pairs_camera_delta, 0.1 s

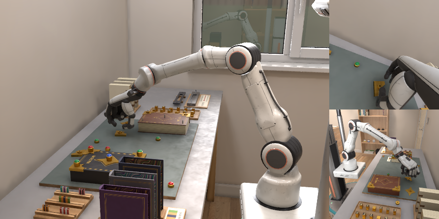R -198 81 1680, -5 95 32, -85 -21 48, 18, tips 25 39 155, 24 94 157, 9 62 106, -14 57 94, -30 56 85. Base. Camera 1423, 1 -95 -30

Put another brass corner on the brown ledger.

position x=+0 y=+3 z=+0 rotation rx=+0.0 ry=-0.1 rz=+0.0 grip=-1 thumb thumb_x=+0 thumb_y=+2 thumb_z=+0 index index_x=+0 index_y=-3 index_z=+0 middle middle_x=+0 middle_y=+0 middle_z=-1 ring ring_x=+0 ring_y=+0 ring_z=+0 little little_x=+0 little_y=+0 little_z=-1 | base forward=+0 left=+0 turn_left=+0.0
